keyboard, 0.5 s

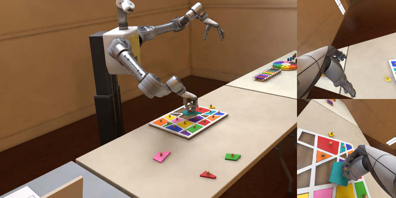R 221 810 1886, 0 100 -1, 98 0 21, 6, tips 16 37 135, 25 60 135, 7 59 136, -11 45 67. L 431 416 2221, 0 100 0, -97 0 24, 104, tips 9 10 133, 25 -112 135, 7 -113 135, -11 -113 131. Base. Camera 892, -2 35 93, 100 7 0

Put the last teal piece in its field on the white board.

R> a16 f22 w36 q16 x6
